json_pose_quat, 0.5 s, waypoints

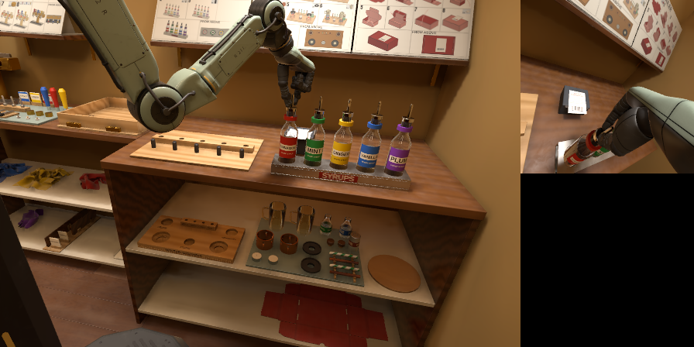R 654 -70 238, 6 -1 -100, 99 -12 6, 1, tips 20 42 148, 22 70 150, 8 54 76, -13 52 67. Base. Camera -76 -617 439, 66 60 -45, 69 -72 4
{"arm": {"position": [0.654, -0.070, 0.238], "rotation": [0.021, 0.747, 0.664, 0.018], "gripper": 0.001, "thumb": [0.020, 0.042, 0.148], "index": [0.022, 0.070, 0.150], "middle": [0.008, 0.054, 0.076], "ring": [-0.013, 0.052, 0.067]}, "base": [0.000, 0.000, 0.000]}

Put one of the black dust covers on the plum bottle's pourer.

{"arm": {"position": [0.654, -0.070, 0.246], "gripper": 0.012, "thumb": [0.020, 0.033, 0.148], "index": [0.021, 0.079, 0.150], "middle": [0.008, 0.053, 0.084], "ring": [-0.013, 0.049, 0.079]}, "base": [0.001, 0.000, 0.000]}
